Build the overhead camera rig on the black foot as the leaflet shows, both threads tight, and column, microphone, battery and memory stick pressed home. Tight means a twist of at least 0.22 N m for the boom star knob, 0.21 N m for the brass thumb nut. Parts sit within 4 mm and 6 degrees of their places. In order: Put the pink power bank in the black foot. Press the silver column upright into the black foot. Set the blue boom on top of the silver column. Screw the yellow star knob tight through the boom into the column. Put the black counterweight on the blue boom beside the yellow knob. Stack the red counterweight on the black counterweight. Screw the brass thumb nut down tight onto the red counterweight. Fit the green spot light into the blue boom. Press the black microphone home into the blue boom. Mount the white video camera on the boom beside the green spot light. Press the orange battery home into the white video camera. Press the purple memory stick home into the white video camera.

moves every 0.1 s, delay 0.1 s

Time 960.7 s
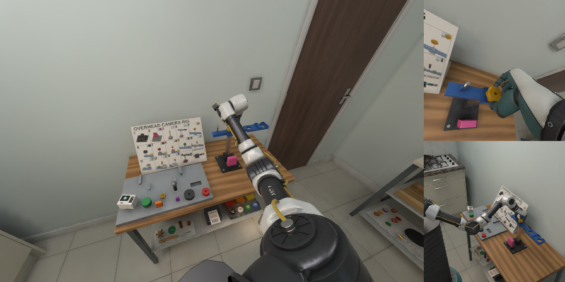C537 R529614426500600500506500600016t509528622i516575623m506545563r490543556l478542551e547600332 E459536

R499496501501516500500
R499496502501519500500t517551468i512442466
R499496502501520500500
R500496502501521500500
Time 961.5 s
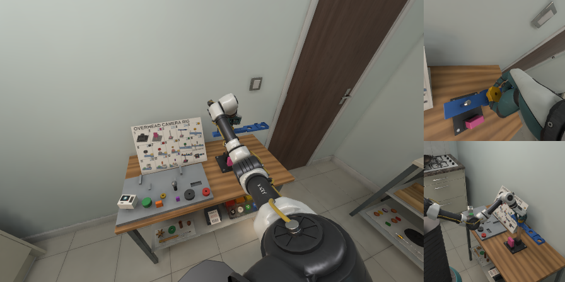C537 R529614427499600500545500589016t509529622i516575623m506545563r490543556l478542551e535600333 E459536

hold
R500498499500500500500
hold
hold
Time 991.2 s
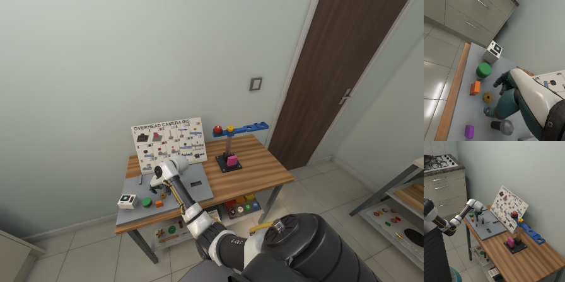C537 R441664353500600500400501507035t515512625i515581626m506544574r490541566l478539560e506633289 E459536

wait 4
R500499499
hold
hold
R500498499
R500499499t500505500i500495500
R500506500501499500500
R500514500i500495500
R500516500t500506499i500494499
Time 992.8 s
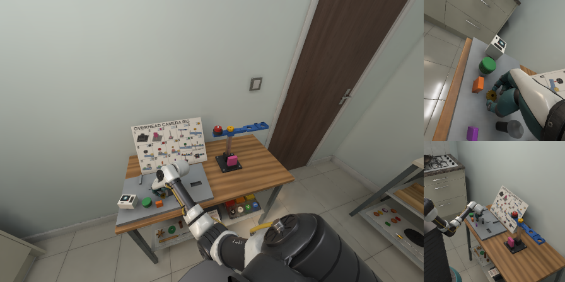C537 R441671353499600500400499506014t516526623i516567624m506544573r490540565l479539559e507633289 E459536

Rt500496500i500503500
Rt500507500i500495500
Rt500508500
hold
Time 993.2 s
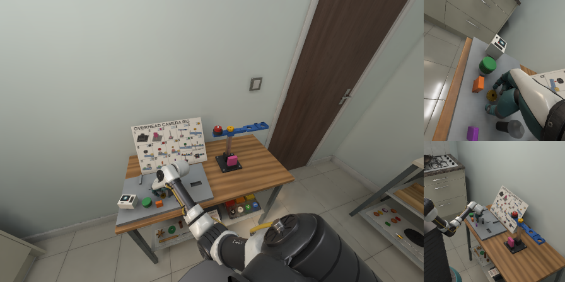C537 R441671353500600500400500506025t515519624i515574625m506544574r490540566l479539560e507633289 E459536

Rt500505500i500495500
Rt500504500i500495500
Rt500505500i500495500
Rt500501500i500499500
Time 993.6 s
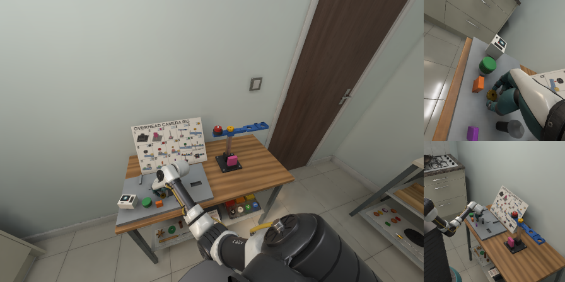C537 R441671354500600500400500506015t515527625i515569625m506544574r490540566l479539560e507633289 E459536

Rt501508498i501492498m500500499r500500499l500500499
Rt501516495i502484495m500500497r500500497l500500497
Rt502520493i503480493l501500497
Ri503481494m500500497r500500497
R500493499501500500500t502520494i503480494m500500497r500500497l501501498
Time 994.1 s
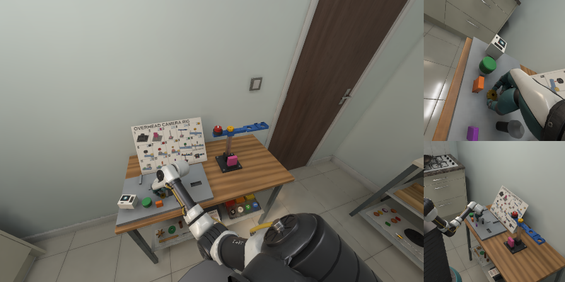C537 R441671353500600500400500506011t515529624i515566625m507544571r490540563l479539557e507633289 E459536

R500487499502500500500m500500497r500500497l500500498
R501482499504500501500m500500497r500500497l500500498
R502479499506500503500m500500497r500500497l500500498
R505473501508500504500
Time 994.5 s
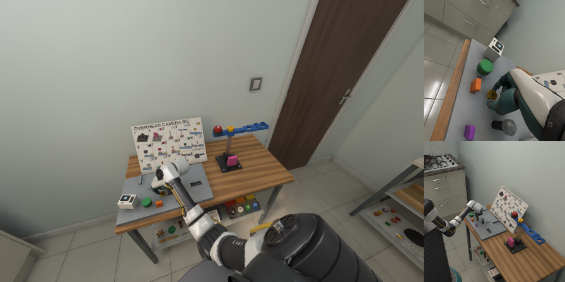C537 R442666354498600504400498506011t515529624i515566625m507544568r490540560l479540554e507633288 E459536

R508467504511500505500m500500497r500501498l500501498
R513461508514502506500
R518457513515504508500
R523457517515505508500m500501498r499501499l500501499
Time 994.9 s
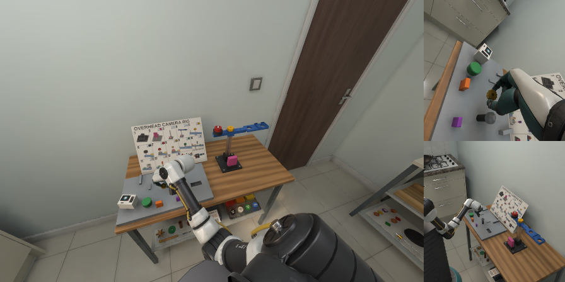C537 R446652357490597522401489507011t515529624i515566625m507544564r490541557l479541552e511635285 E459536

R526458521513505508500
R528460524509505506500
R529461526505505505500r500501499
R529464527501505503500
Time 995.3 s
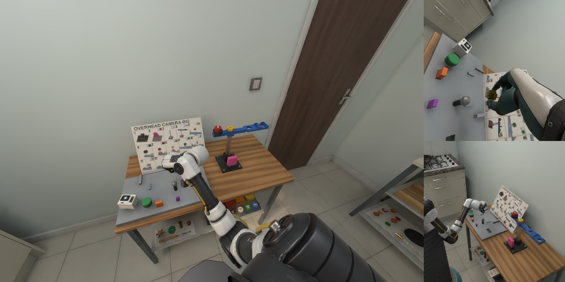C537 R456635368483591538403477512011t515529624i515566625m507545563r490542557l478541551e525636291 E459536

R530465528500505502500
R531466530499505502500
R533467530499506503500
R533469530499506503500
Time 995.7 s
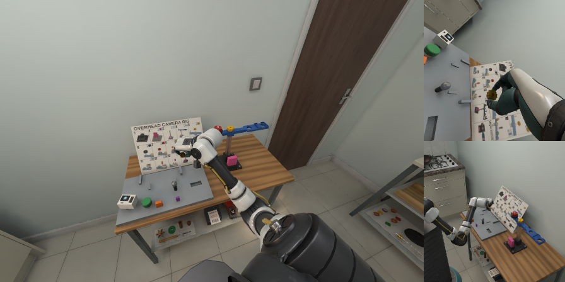C537 R469621380483591539405474519011t515529624i515566625m507545563r490542556l478541551e543627308 E459536

R534470531499505502500
R534472532499505502500
R533473532498506501500
R534474534493506499500
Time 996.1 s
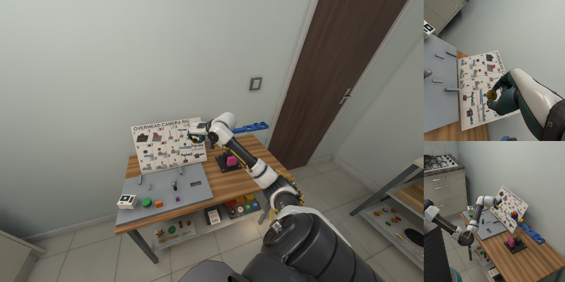C537 R484609394483591538408471527011t515529624i515566625m507545563r490542556l478541551e562610319 E459536

R534475535488506497500
R534476536485506495500
R533478536484505494500
R529483531485504494500
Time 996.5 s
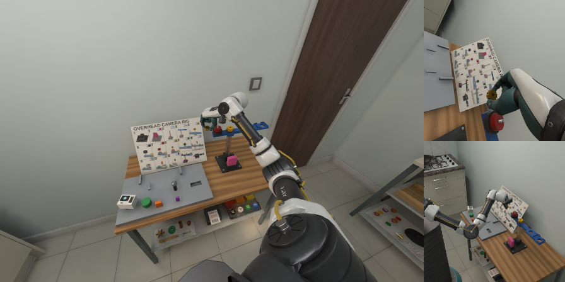C537 R499600409490597522410482539011t515529624i515566625m507545563r490542556l478541551e561597329 E459536

R525488526487504494500
R520494520490503495500
R515499514492502496500
R509505507495502497500
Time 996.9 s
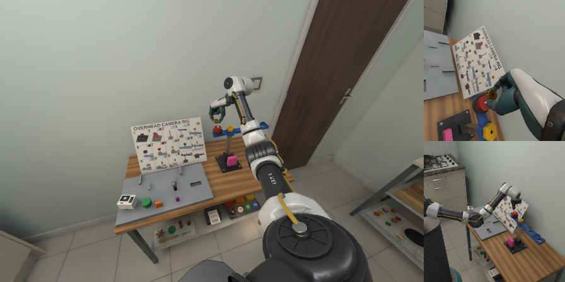C537 R509596420497600504411495546011t515529624i515566625m507545563r490542556l478541551e544587338 E459536

R503509502498501497500
R501507499
R500501498
R500498498500500500500
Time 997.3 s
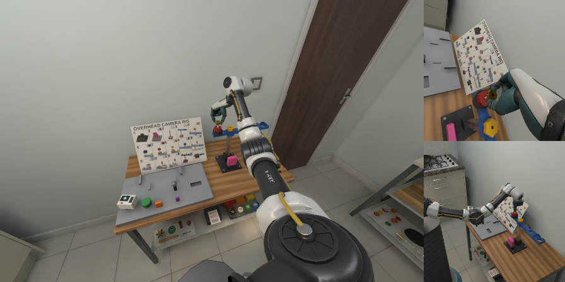C537 R511600421500600501412500547011t515529624i515566625m507545563r490542556l478541551e540584340 E459536

hold
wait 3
R500497497
hold
hold
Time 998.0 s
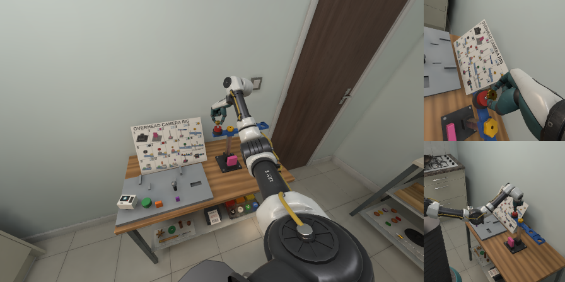C537 R511600421500600500411500546011t515529624i515566625m507545563r490542556l478541551e540584340 E459536

hold
R500499498
R501501498501500500500
R502503497502500500500
R501503497
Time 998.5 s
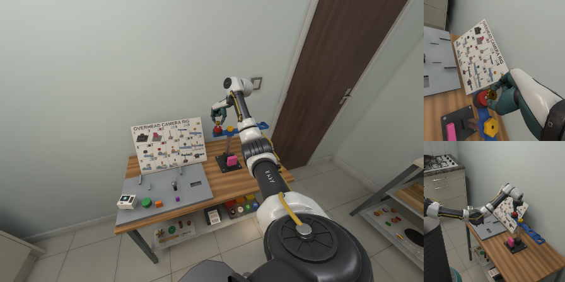C537 R511601421500600501411499547011t515529624i515566625m507545563r490542556l478541551e540584339 E459536

R500503498
R499503498
R499503498
R500503498
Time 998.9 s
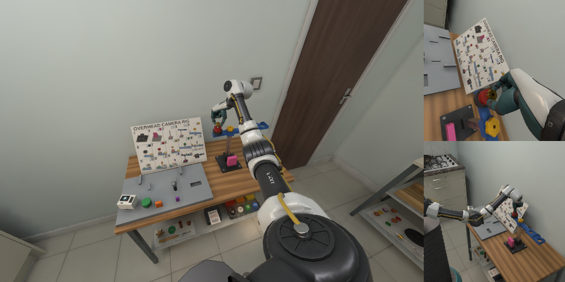C537 R511603421500600502411499547011t515529624i515566625m507545563r490542556l478541551e542586339 E459536

R500503498
R500503498
R500503498
R500504498
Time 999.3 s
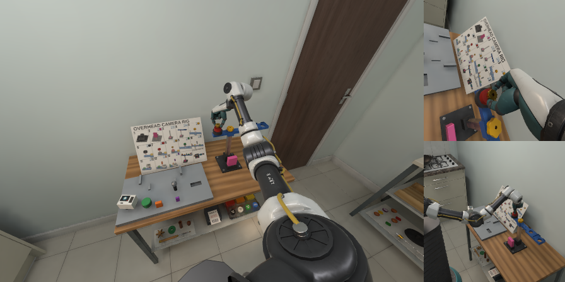C537 R511604421500600502412499547011t515529624i515566625m507545563r490542556l478541551e543587338 E459536

R500498498
hold
hold
R500498498
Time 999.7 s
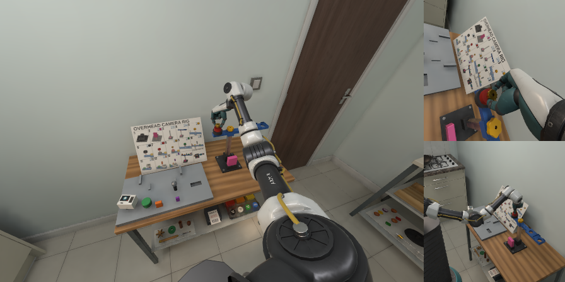C537 R511604421500600502411499547011t515529624i515566625m507545563r490542556l478541551e542587338 E459536

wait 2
R499499497t500510497i501490497
R498499495t500501500i500500501
R494499489499500500500t500498500i500502500
R492500485498500500500t501496500i500504500
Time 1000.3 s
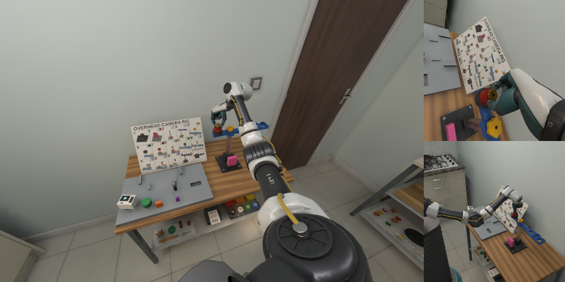C537 R511604421500600502412499547013t514528624i515567626m507545563r490542556l478541551e543587338 E459536

R500499485t501494500i500505499m500499503r500499502l500499501
R511498491i500503500m500499507r500497503l500499504
R517497507m500498507r500499506l500499503
R518498523t500499500m500500506r500500504l501499505
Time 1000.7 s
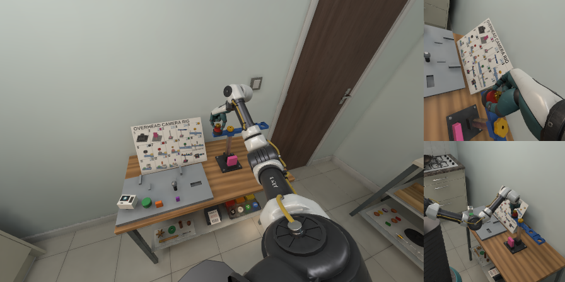C537 R512605416500600501412500547020t515523624i515572625m507544566r490541558l478541553e548590336 E459536

R506499528i499496499m499500505r500500503l501499504
R487499522i500492499r500500502l501499504
R476497505m500500502r500500502l500500502
R479496486i500499500r500500502
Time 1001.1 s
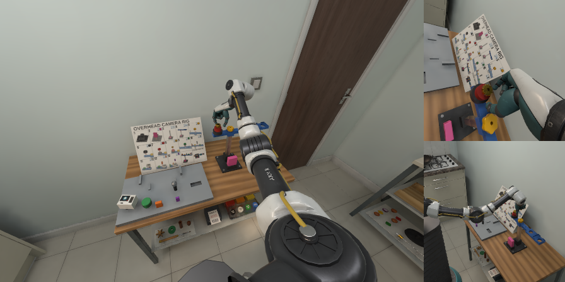C537 R513605426499600500412499547021t515522624i515572625m506543573r490540563l479539558e536579341 E459536

R485497474r500500502l500500501
R495498472t505503500r500500502
R510498476t508508500
R521498491
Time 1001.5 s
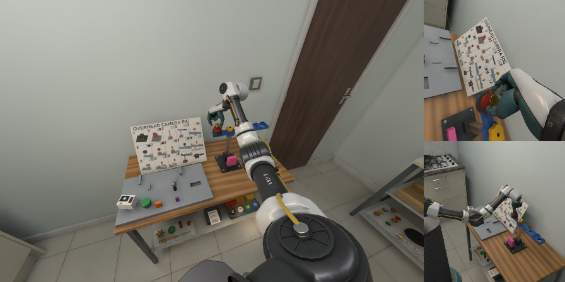C537 R507605419500600501411500546024t513518625i515571625m506543574r490540566l479539560e540589338 E459536

R523498513t501501500
R516498527t499499500
R498499525t499499500
R480498514i500495500
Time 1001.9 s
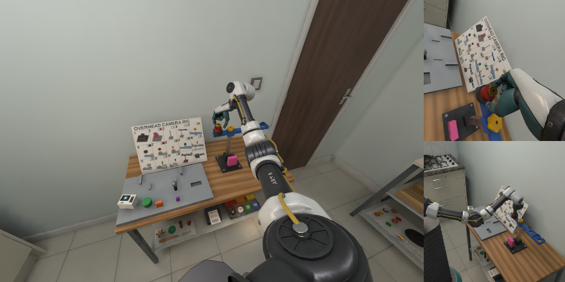C537 R515605423500600500412500547021t516523624i515575626m506543574r490540566l479539560e543584340 E459536

R476497495i500499500
R482496479
R489498472
R502498474t508505500
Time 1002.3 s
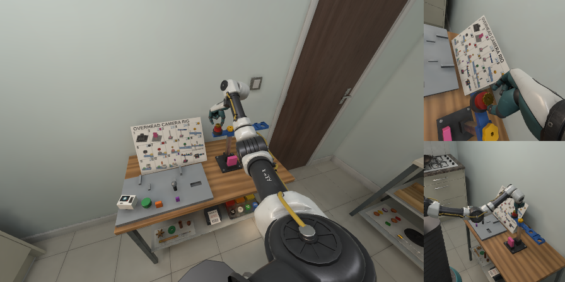C538 R508605423501600501412500547025t508518624i515571625m506543574r490540566l479539560e537584339 E459536

R517498482t507508499
R524498502t502503500
R522499522t499500500
R507499527
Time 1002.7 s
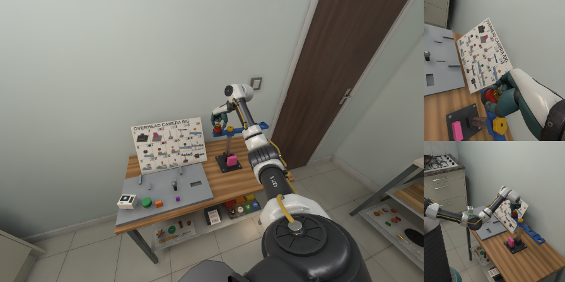C537 R513605418500600501411500546020t517523624i515574626m506543574r490540566l479539560e547589337 E459536

R488499522i500493499
R477497505
R478496486i500499500
R484497474
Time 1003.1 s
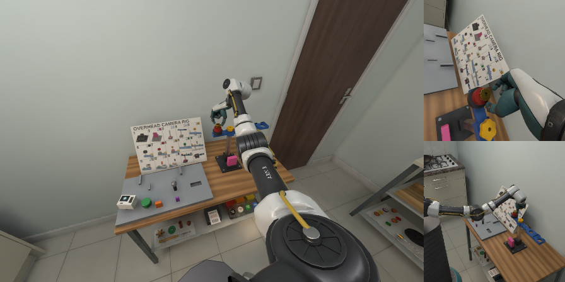C538 R510605426499600500412500547020t515522624i515571625m506543574r490540566l479539560e535579341 E459536

R495498472
R510498476t508508500
R522498491
R523498513t501501500
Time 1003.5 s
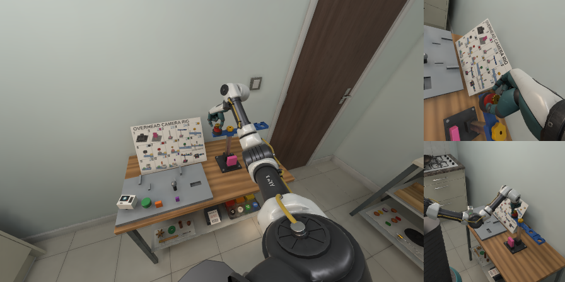C537 R509605417500600501411500546021t515521624i515571625m506543574r490540566l479539560e544590337 E459536

R515499526t499499500
R499499526t499499500
R481499515i500495499
R476497495i500499500
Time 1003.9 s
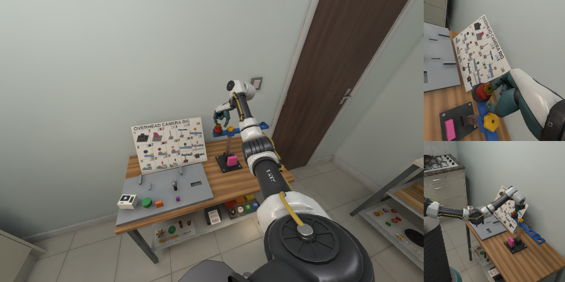C537 R515605425499600500412499547020t515522624i515572625m506543574r490540566l479539560e539581340 E459536

R481496479
R489497472
R502498474t508505500
R517498481t507508500
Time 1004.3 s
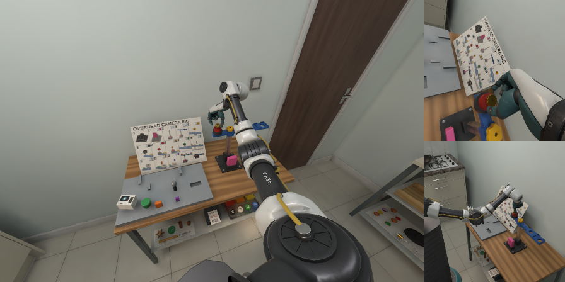C537 R507605420500600501411500547026t511516625i515571625m506543574r490540566l479539560e539587338 E459536

R524498502t502503500
R522498522t499500500
R507499528
R488499521
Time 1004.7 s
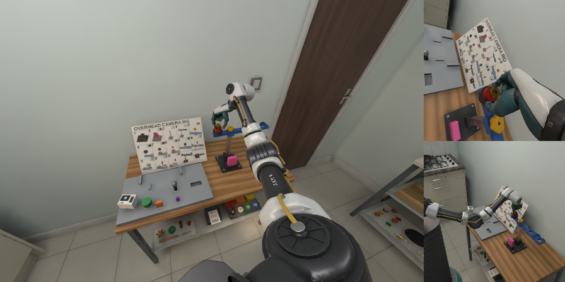C537 R515605421499600501411499546022t516523625i515577626m506543574r490540566l479539560e544586339 E459536

R476498504
R479496486
R485497475
R495498472t505503500
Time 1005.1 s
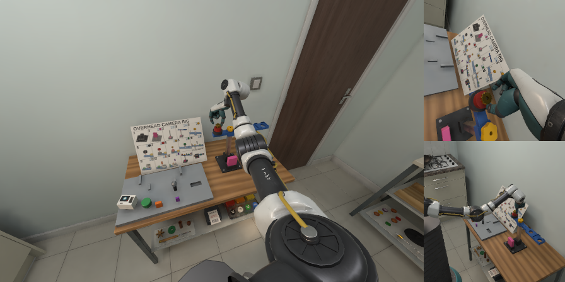C538 R509605424500600501412500547023t510519624i515571626m506543574r490540566l479539560e536582340 E459536

R510498475t508507500
R521498491
R523498513t501501500
R515499527t499500500
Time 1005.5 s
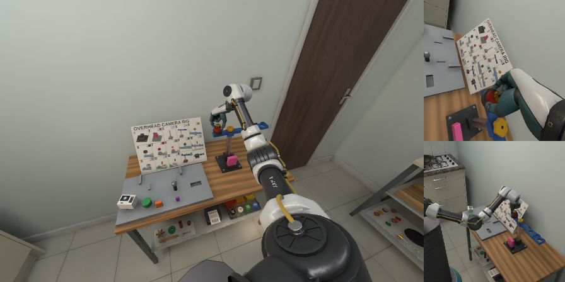C537 R512605417500600501412500547020t516522625i515571626m506543574r490540566l479539560e547590337 E459536

R499499526
R481498514i500495499
R477497495i500499500
R482497479
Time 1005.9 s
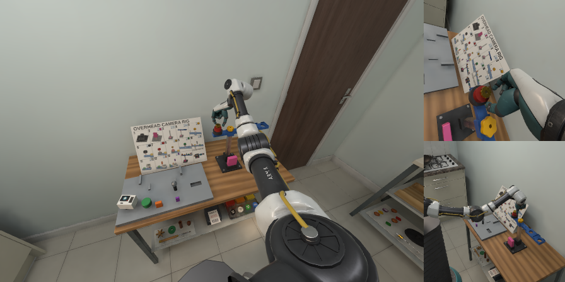C538 R511605426499600500412500547020t516522625i515571625m506543574r490540566l479539560e535579341 E459536

R488498472
R502498474t508505500
R517498482t507508499
R524498502t502503500
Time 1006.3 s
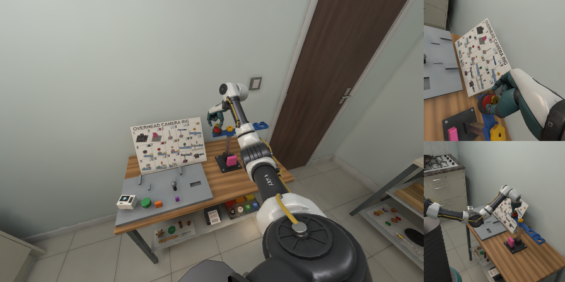C537 R508605418500600501411500546022t515520625i515571626m506543574r490540566l479539560e542589337 E459536

R521498521t499500500
R507498527
R488499522i499493499
R477498505
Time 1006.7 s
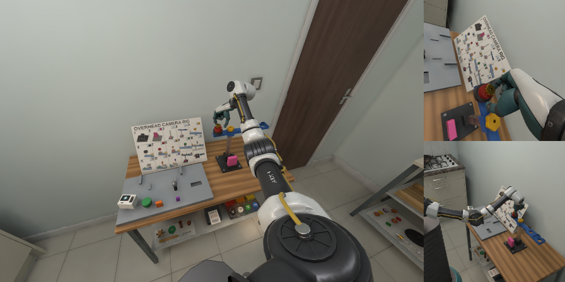C537 R515605424500600500412500547020t516523624i515573626m506543574r490540566l479539560e541583340 E459536

R479496486i500499500
R485497475i500501500
R494498472
R510498475t508507500
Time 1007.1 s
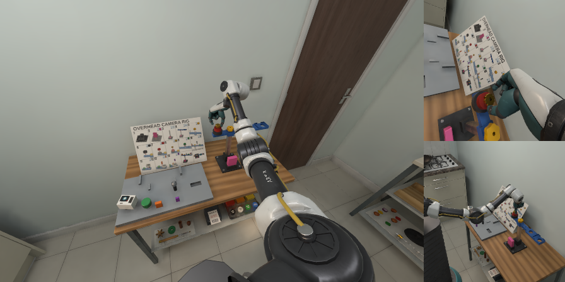C538 R508605422500600501412500547026t509516625i515571625m506543574r490540566l479539560e538586339 E459536

R522498491
R523498513t500501500
R515499527i500499500
R498499526
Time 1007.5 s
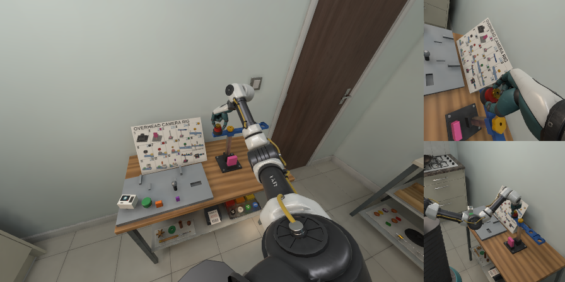C537 R513605419499600501411499546022t516523625i515577626m506543574r490540566l479539560e546588338 E459536

R480498514i500495500
R476497495i500499500
R482497479
R489498472
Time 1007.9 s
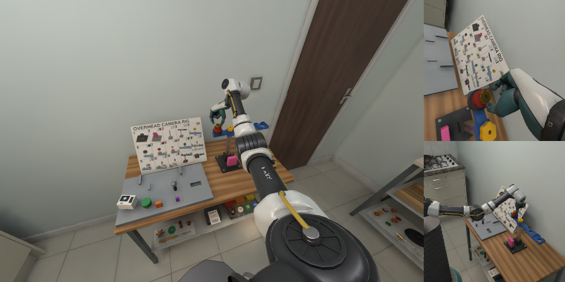C538 R509605425500600500412500547021t513521625i515571626m506543574r490540566l479539560e535581340 E459536

R502498474t508505500
R517498481t507508500
R524498502t502502500
R522498522t499500500
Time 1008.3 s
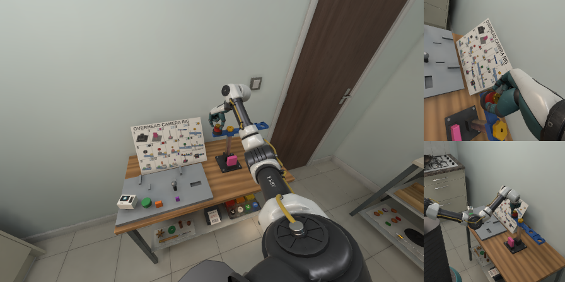C537 R510605417500600501411500547020t516522625i515571626m506543574r490540566l479539560e546590337 E459536

R507498528
R488499522i499492499
R476498505i500497500
R479496486i500499500
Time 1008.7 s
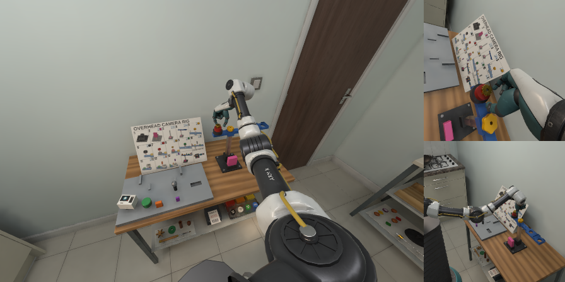C537 R513605426499600500412499547020t515523625i515572626m506543574r490540566l479539560e537579341 E459536

R484497474
R495498472t506503500
R510498476t509507500i500501500
R522498491t504505499
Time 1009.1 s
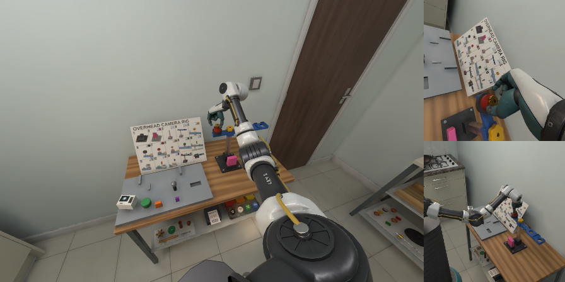C537 R507605419500600501411500546024t513518625i515571626m506543574r490540566l479539560e540589338 E459536

R523498513t500501500
R518498525
R512499518i500494499
Ri500494499
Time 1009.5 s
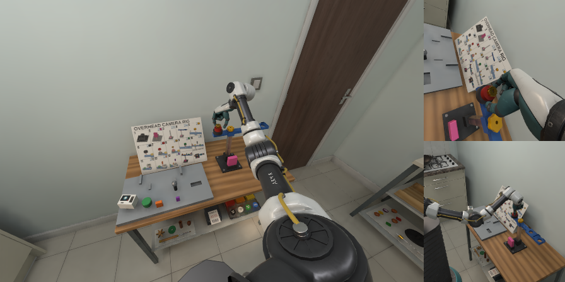C537 R515605423500600500411500546022t516523625i515576626m506543574r490540566l479539560e543584339 E459536

Ri500498500
hold
hold
hold
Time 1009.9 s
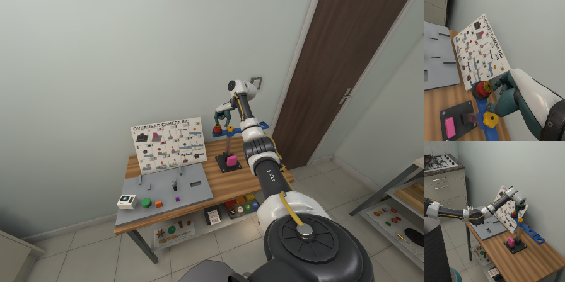C537 R517605424500600500411500547020t515522625i515571626m506543574r490540566l479539560e542583340 E459536

R499499498
R499499498
hold
hold
